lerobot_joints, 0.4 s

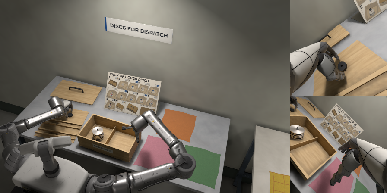R joints 68 74 -52 115 -107 69 -138, 576 -210 233, 0 0 -100, 95 30 0, 104, tips 9 -10 133, 25 112 135, 6 113 135, -11 113 131. L joints 39 58 -44 94 41 -61 48, 727 397 41, 0 0 -100, -100 -8 0, 33, tips 13 -16 134, 16 -85 136, 6 -47 80, -11 -43 71. Torso joints 691. Base. Camera -433 -581 1539, 70 23 -68, 33 -95 2
{"right_j1.pos": 67.6, "right_j2.pos": 73.6, "right_j3.pos": -51.9, "right_j4.pos": 114.8, "right_j5.pos": -107.4, "right_j6.pos": 69.5, "right_j7.pos": -138.4, "right_grip.pos": 100, "right_thumb_x.pos": 8.8, "right_thumb_y.pos": -10.0, "right_thumb_z.pos": 133.1, "right_index_x.pos": 24.9, "right_index_y.pos": 112.2, "right_index_z.pos": 134.9, "right_middle_x.pos": 6.5, "right_middle_y.pos": 112.7, "right_middle_z.pos": 135.3, "right_ring_x.pos": -11.4, "right_ring_y.pos": 113.1, "right_ring_z.pos": 131.3, "left_j1.pos": 39.2, "left_j2.pos": 57.9, "left_j3.pos": -44.1, "left_j4.pos": 93.6, "left_j5.pos": 41.3, "left_j6.pos": -60.7, "left_j7.pos": 48.1, "left_grip.pos": 32, "left_thumb_x.pos": 13.0, "left_thumb_y.pos": -16.5, "left_thumb_z.pos": 133.7, "left_index_x.pos": 16.4, "left_index_y.pos": -84.5, "left_index_z.pos": 135.5, "left_middle_x.pos": 6.4, "left_middle_y.pos": -47.1, "left_middle_z.pos": 80.2, "left_ring_x.pos": -10.6, "left_ring_y.pos": -43.3, "left_ring_z.pos": 71.2, "t1.pos": 690.8, "forward.pos": 0.0, "left.pos": 0.0, "turn_left.pos": 0.0}

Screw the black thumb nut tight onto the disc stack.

{"right_j1.pos": 67.6, "right_j2.pos": 73.6, "right_j3.pos": -51.9, "right_j4.pos": 114.8, "right_j5.pos": -107.4, "right_j6.pos": 69.5, "right_j7.pos": -138.4, "right_grip.pos": 100, "right_thumb_x.pos": 8.8, "right_thumb_y.pos": -9.9, "right_thumb_z.pos": 133.1, "right_index_x.pos": 24.9, "right_index_y.pos": 112.2, "right_index_z.pos": 134.9, "right_middle_x.pos": 6.5, "right_middle_y.pos": 112.7, "right_middle_z.pos": 135.4, "right_ring_x.pos": -11.4, "right_ring_y.pos": 113.0, "right_ring_z.pos": 131.4, "left_j1.pos": 39.6, "left_j2.pos": 57.4, "left_j3.pos": -44.6, "left_j4.pos": 92.6, "left_j5.pos": 41.6, "left_j6.pos": -60.4, "left_j7.pos": 47.1, "left_grip.pos": 32, "left_thumb_x.pos": 13.0, "left_thumb_y.pos": -15.9, "left_thumb_z.pos": 134.3, "left_index_x.pos": 15.8, "left_index_y.pos": -84.7, "left_index_z.pos": 135.5, "left_middle_x.pos": 6.4, "left_middle_y.pos": -46.9, "left_middle_z.pos": 80.4, "left_ring_x.pos": -10.6, "left_ring_y.pos": -43.3, "left_ring_z.pos": 71.8, "t1.pos": 690.8, "forward.pos": -0.1, "left.pos": 0.1, "turn_left.pos": 0.0}
